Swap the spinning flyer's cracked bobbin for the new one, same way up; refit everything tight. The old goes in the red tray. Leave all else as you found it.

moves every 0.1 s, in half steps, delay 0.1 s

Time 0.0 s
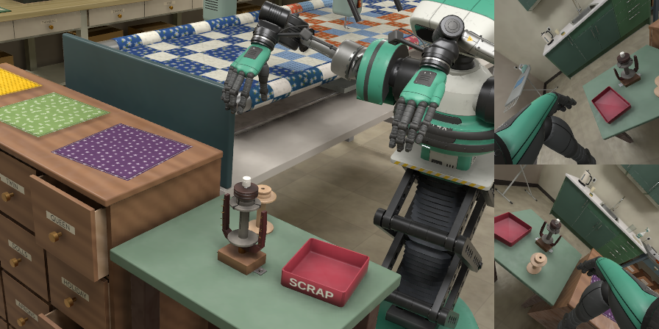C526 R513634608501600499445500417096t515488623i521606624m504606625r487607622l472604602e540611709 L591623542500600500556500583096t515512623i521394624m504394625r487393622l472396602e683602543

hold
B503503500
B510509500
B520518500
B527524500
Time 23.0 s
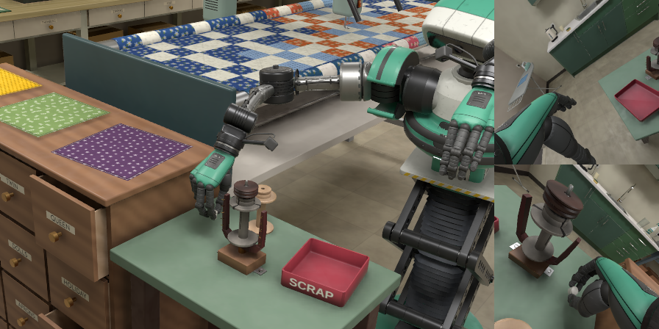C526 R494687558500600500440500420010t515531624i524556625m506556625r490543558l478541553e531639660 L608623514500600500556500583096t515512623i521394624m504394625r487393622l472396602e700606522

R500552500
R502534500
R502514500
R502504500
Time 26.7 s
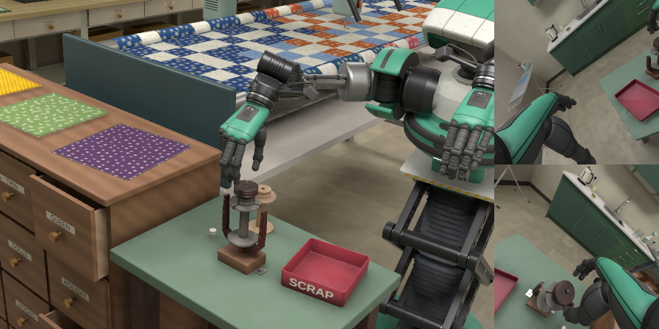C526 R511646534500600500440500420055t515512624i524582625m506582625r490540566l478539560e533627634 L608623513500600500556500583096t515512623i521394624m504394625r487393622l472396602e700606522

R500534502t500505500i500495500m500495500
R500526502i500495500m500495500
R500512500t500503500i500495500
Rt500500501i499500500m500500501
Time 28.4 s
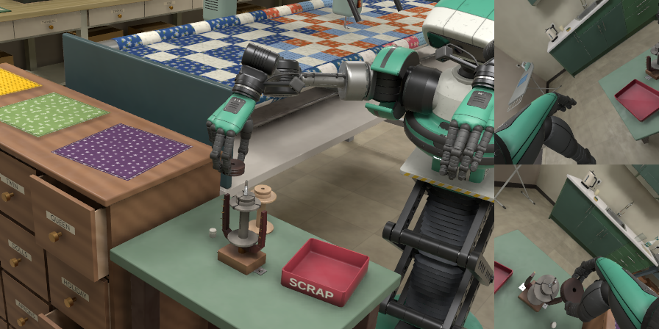C526 R499644543500600500448500415042t515518625i524575625m507576625r490540558l479540552e531627641 L608623514500600500556500583096t515512623i521394624m504394625r487393622l472396602e700606522

R428590518500480500500r499501499l500501499e498528513
R443600503500480500500e502530498
R459610489500480500500e505538485
R470612483498480500500r500502499l500501500e506536477
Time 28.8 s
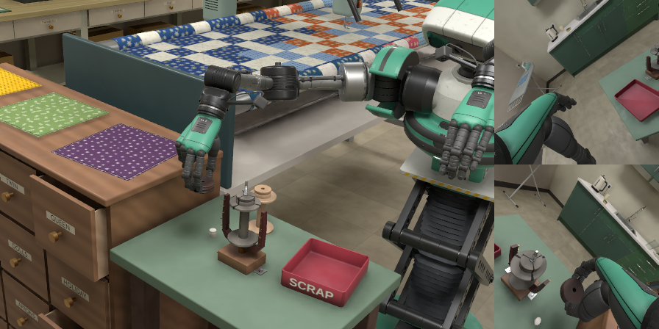C526 R486662546500600500460501408042t515518625i524575625m507576625r490541556l478541551e531633641 L608623514500600500556500583096t515512623i521394624m504394625r487393622l472396602e700606522

R480614481498480500500
R487610484498480500500
R494596489500482500500
R499578494500486502500
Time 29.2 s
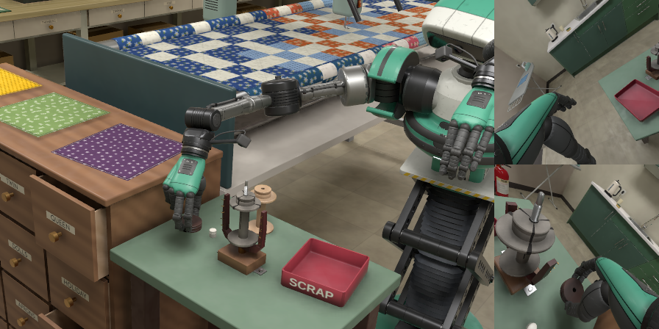C526 R482685542501600500473500404042t515518625i524575625m507576625r490543556l478542551e534641634 L608623514500600500556500583096t515512623i521394624m504394625r487393622l472396602e700606522

R502554498
R502534500
R500514500
hold
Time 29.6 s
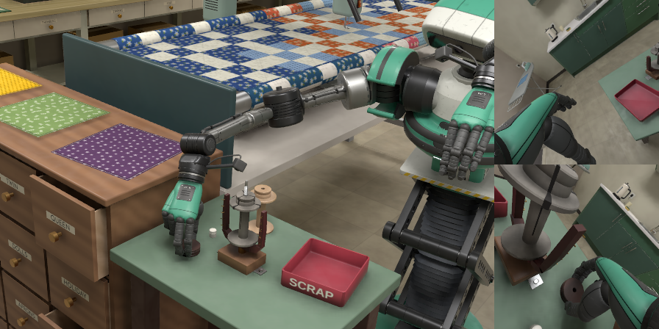C526 R482694542500600500478500403042t515518625i524575625m507575625r490543556l478542551e535644633 L608623514500600500556500583096t515512623i521394624m504394625r487393622l472396602e700606522

hold
hold
R500500502t500508499i500497500m500497500
R500496502t500501500i500501500m500500501
Rt500499500m500501500
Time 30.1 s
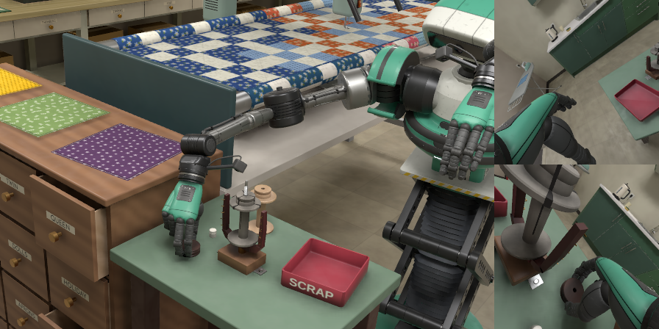C526 R482694542500600500478500403043t515518625i524576626m507576625r490543556l478542551e534644633 L608623514500600500556500583096t515512623i521394624m504394625r487393622l472396602e700606522

Rt500498500i500501500m500501499
R500498500t500498500i500502500m500502499
Rt500497500i500503500m500503500
Rt500497500i500503500m500503500
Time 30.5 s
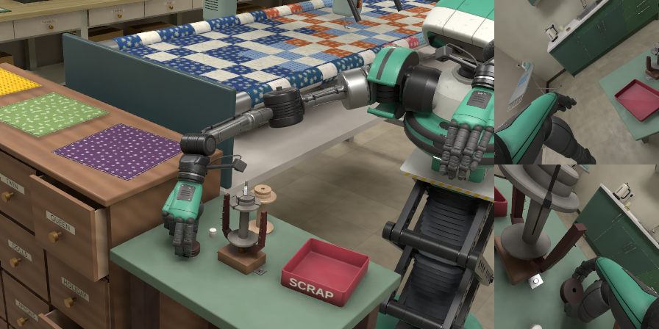C526 R482694542500600500478500403048t515515625i524578626m507579625r490543556l478542551e535644633 L608623514500600500556500583096t515512623i521394624m504394625r487393622l472396602e700606522

Rr500498502l500499502
Rr500499504l501498503
R500488500t500502500i500499500m500498500r500498507l501498505
R500470500l500499503
R502440500500504500500r500500504l500500502
